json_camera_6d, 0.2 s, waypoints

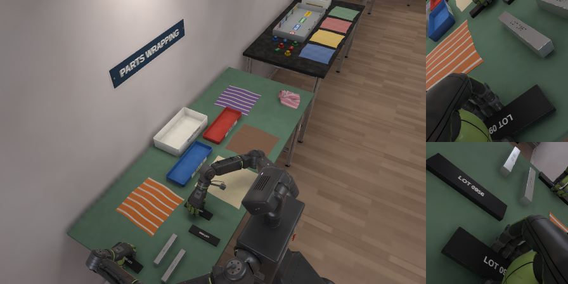R -68 353 1581, 1 69 73, -53 62 -58, 35, tips 16 22 124, 21 72 125, 4 72 125, -13 72 122, -28 70 109. L -389 545 1406, 1 69 72, -58 60 -56, 35, tips 16 -21 124, 21 -70 125, 4 -71 125, -13 -70 122, -27 -69 109. Base. Camera 1407, -1 -69 -73
{"right": {"position": [-0.068, 0.353, 1.581], "rotation": [0.850, 0.376, -0.368, -0.526, 0.622, -0.580], "gripper": 0.035, "thumb": [0.016, 0.022, 0.124], "index": [0.021, 0.072, 0.125], "middle": [0.004, 0.072, 0.125], "ring": [-0.013, 0.072, 0.122], "little": [-0.028, 0.070, 0.109]}, "left": {"position": [-0.389, 0.545, 1.406], "rotation": [0.818, 0.408, -0.406, -0.575, 0.598, -0.558], "gripper": 0.035, "thumb": [0.016, -0.021, 0.124], "index": [0.021, -0.070, 0.125], "middle": [0.004, -0.071, 0.125], "ring": [-0.013, -0.070, 0.122], "little": [-0.027, -0.069, 0.109]}, "base": [0.000, 0.000, 0.000]}

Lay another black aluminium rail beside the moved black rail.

{"right": {"position": [-0.068, 0.354, 1.581], "rotation": [0.850, 0.376, -0.368, -0.526, 0.622, -0.579], "gripper": 0.020, "thumb": [0.016, 0.047, 0.117], "index": [0.020, 0.057, 0.122], "middle": [0.004, 0.068, 0.124], "ring": [-0.012, 0.068, 0.121], "little": [-0.028, 0.069, 0.109]}, "left": {"position": [-0.389, 0.545, 1.406], "rotation": [0.818, 0.407, -0.405, -0.575, 0.598, -0.559], "gripper": 0.020, "thumb": [0.017, -0.046, 0.117], "index": [0.020, -0.055, 0.121], "middle": [0.004, -0.064, 0.123], "ring": [-0.012, -0.066, 0.122], "little": [-0.027, -0.067, 0.109]}, "base": [0.000, 0.000, 0.000]}
